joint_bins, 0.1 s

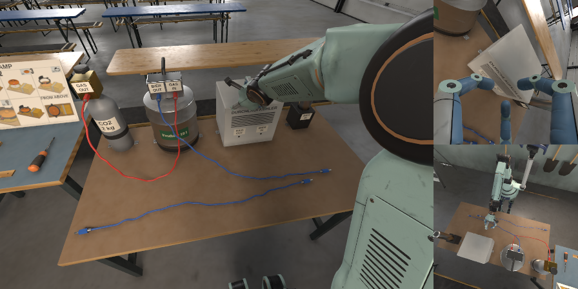R joints -1 11 106 -41 8 105, 619 -16 349, 74 -8 -67, 24 -90 37, 43, tips 0 -29 133, 25 15 133, -26 15 133. Torso joints 248. Base. Head -10 48. Camera 52 195 755, 66 -12 -74, -17 -98 0

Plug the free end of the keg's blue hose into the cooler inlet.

128 128 128 129 128 127 77 128 128 128 128 128 128 128 128 128 128 128 117 128 128 128
